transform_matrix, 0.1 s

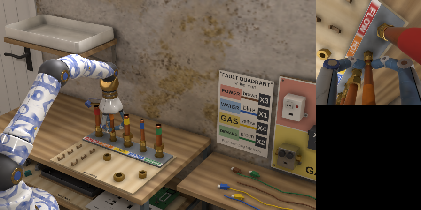R 636 75 66, 0 0 -100, 100 0 0, 15, tips 0 -16 132, 14 8 132, -13 7 132. Base. Camera -629 -1033 994, 74 51 -44, 56 -83 -2
matrix: 0.000 1.000 0.005 0.636 1.000 0.000 0.003 0.075 0.003 0.005 -1.000 0.066; gripper: 0.015; thumb: 0.000 -0.016 0.132; index: 0.014 0.008 0.132; middle: -0.013 0.007 0.132
base: 0.000 0.000 0.000

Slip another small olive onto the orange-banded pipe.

matrix: 0.000 1.000 0.006 0.636 1.000 0.000 0.003 0.074 0.003 0.006 -1.000 0.065; gripper: 0.017; thumb: 0.000 -0.017 0.132; index: 0.015 0.008 0.132; middle: -0.014 0.007 0.132
base: 0.000 0.000 -0.001
